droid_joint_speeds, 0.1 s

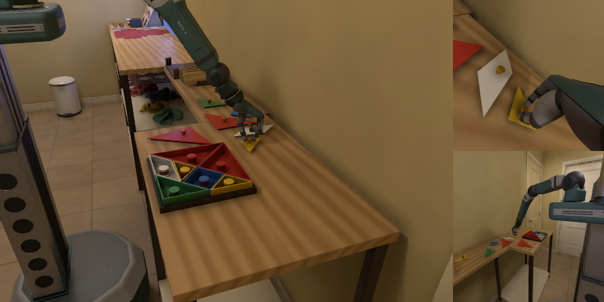R joints 25 86 60 -1 -12, 670 -281 29, -8 -10 -99, 96 -28 -5, 5, tips 15 32 124, 16 60 125, 6 44 71. Torso joints 908. Base. Camera 255 -1203 532, 30 82 -48, 94 -34 -1

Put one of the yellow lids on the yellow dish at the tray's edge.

[0.00, 0.00, 0.00, 0.00, 0.00, 1.00, 0.000, 0.000, 0.000, 0.000, 0.000, 0.000, 0.000, 0.000, 0.000, 0.000, 0.000, 0.000, 0.00]
